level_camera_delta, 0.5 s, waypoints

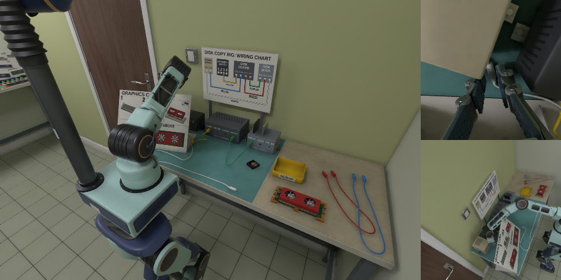R -257 644 1168, 2 100 0, 100 -2 8, 20. Base. Camera 1527, -1 56 83, 100 2 0

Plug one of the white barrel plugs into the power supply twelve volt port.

R500514499501498502490 B500500500
